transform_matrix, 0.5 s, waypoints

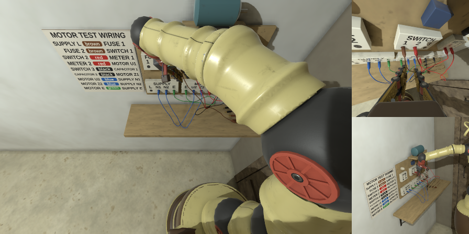R 564 136 345, 41 -43 -81, -18 -90 39, 21. Base. Camera 47 191 742, 59 -3 -81, -4 -100 0
matrix: 0.896 -0.179 0.407 0.564 0.014 -0.904 -0.428 0.136 0.444 0.389 -0.807 0.345; gripper: 0.021
base: 0.000 0.000 0.000

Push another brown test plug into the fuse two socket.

matrix: 0.680 -0.601 0.419 0.468 -0.511 -0.799 -0.317 0.029 0.525 0.001 -0.851 0.254
